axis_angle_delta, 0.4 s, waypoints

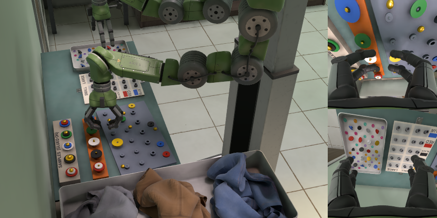R 395 -419 164, 0 0 -100, 0 100 0, 126, tips 18 -74 147, 18 74 147, -18 74 147, -18 -74 147. L 527 12 59, 9 23 -97, -95 32 -2, 27, tips 18 23 130, 18 -21 130, -18 -20 129, -18 21 130. Base. Camera 803 1208 1174, -30 -70 -65, -92 38 0

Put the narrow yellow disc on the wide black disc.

right position: 0.0 0.0 0.0; rotation: -0.25 -0.97 0.04 0.1; ring: 0.0 0.0 0.0
left position: -12.3 -9.7 -1.3; rotation: -0.06 0.08 1.00 9.2; gripper: 2.8; thumb: 0.0 -0.1 0.0; index: 0.0 -0.1 0.1; middle: 0.0 -0.2 0.1; ring: 0.0 0.1 0.1
base: 0.0 0.0 0.0
